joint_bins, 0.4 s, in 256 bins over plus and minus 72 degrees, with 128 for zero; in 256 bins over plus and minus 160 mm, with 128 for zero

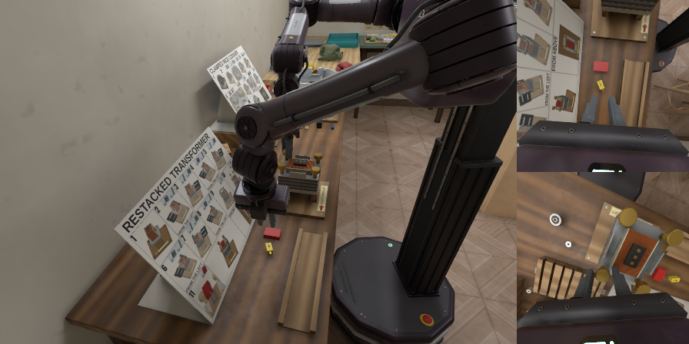R joints 94 15 -108 94 -72 2 159, 447 -19 153, 0 0 -100, -18 98 0, 34. L joints 104 46 -131 84 -54 27 -156, 520 278 142, -7 -25 -96, -96 27 0, 20. Torso joints 789. Base. Camera 514 775 629, 3 -82 -57, -100 0 -6

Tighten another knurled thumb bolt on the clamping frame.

137 125 117 130 138 136 53 78 128 128 128 128 128 128 128 46 128 128 128 128
